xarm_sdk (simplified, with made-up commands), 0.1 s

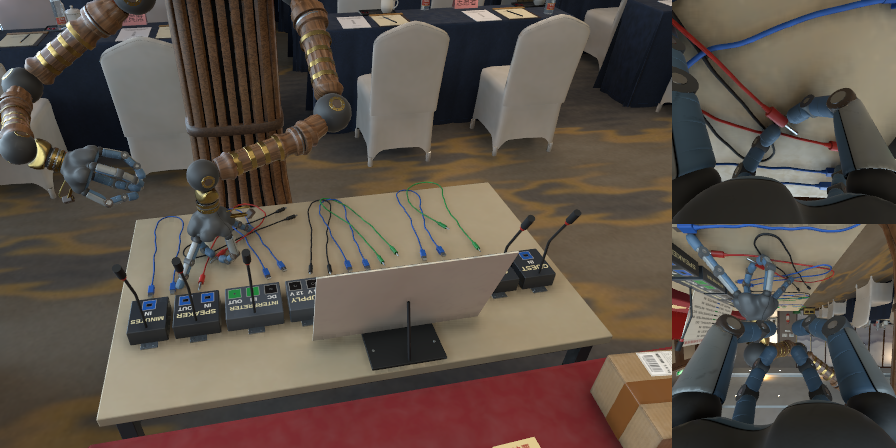R 532 -275 223, 0 87 -49, -71 34 62, 38, tips 0 -28 179, 29 0 179, 0 29 179, -29 0 179. L 615 -88 -1, 0 -1 -100, 66 75 -1, 20, tips 0 19 161, 146 0 158, 1 -20 161, -146 0 158. Base. Camera 1786 34 965, -79 15 -60, 19 98 0
right.set_servo_cartesian([532.5, -274.9, 222.9, 128.1, 38.1, -154.1])
right.set_gripper_position(165)
right.move_thumb(0.0, -28.5, 178.6)
right.move_index(29.1, -0.2, 178.8)
right.move_middle(-0.3, 29.0, 179.1)
right.move_ring(-29.1, 0.1, 178.9)
left.set_servo_cartesian([614.7, -88.1, -1.2, -179.6, 0.1, 138.6])
left.set_gripper_position(87)
left.move_thumb(0.0, 19.5, 161.3)
left.move_index(145.8, 0.2, 157.8)
left.move_middle(1.1, -20.2, 160.7)
left.move_ring(-146.1, -0.1, 157.5)
base.move(0.0, 0.0, 0.0)

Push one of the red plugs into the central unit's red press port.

right.set_servo_cartesian([533.5, -275.1, 222.5, 128.0, 38.1, -154.2])
right.move_index(29.0, -0.2, 178.9)
right.move_middle(-0.3, 29.2, 178.4)
right.move_ring(-29.1, -0.2, 178.9)
left.set_servo_cartesian([614.4, -87.5, -8.8, -179.8, 0.0, 138.9])
left.move_thumb(0.0, 16.7, 162.8)
left.move_index(145.8, 0.2, 157.9)
left.move_middle(0.2, -21.7, 163.0)
left.move_ring(-146.4, -0.2, 157.6)
base.move(0.0, -0.1, 0.0)
